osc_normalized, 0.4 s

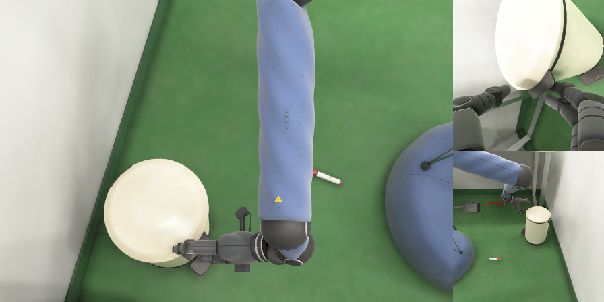R 818 -334 374, 66 -42 -62, -52 33 -79, 66, tips 0 -45 172, 15 43 173, -15 43 173. Camera 817 -241 1411, -18 -23 -96, -84 54 3

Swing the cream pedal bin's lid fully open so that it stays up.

[0.028, -0.055, 0.320, 0.019, 0.026, 0.091, 0.13, 0.000, 0.000, 0.000, 0.000, 0.000, 0.000, 0.000, 0.000, 0.000]
